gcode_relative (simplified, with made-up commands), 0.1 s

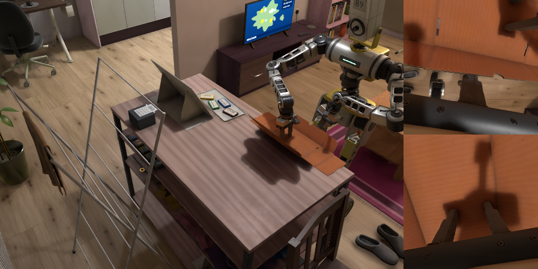R 464 -47 876, 0 17 -98, 100 1 1, 49. L 321 44 923, 22 -23 -95, -6 -97 22, 0. Base. Camera 1688 813 2058, -47 -62 -63, -79 61 -1

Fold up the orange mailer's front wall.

T1 G91 G1 X0.0 Y0.0 Z0.0 A0.0 B0.0 C0.0 S49.8
T2 G91 G1 X11.1 Y0.2 Z1.6 A-0.1 B0.1 C0.2 S0.3
